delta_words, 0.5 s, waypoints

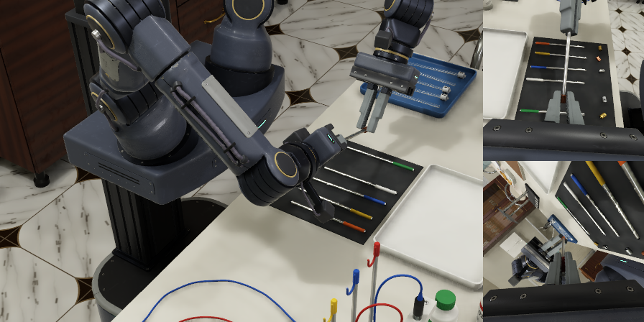R 121 779 1012, 53 35 78, -65 75 11, 5. L 188 812 1108, -36 77 -52, -82 0 57, 9. Camera 896, -3 62 78, 100 5 0

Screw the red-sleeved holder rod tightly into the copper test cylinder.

R left 1 tipaway 34 cw 22 tipleft 50 close 5 L right 0 close 9
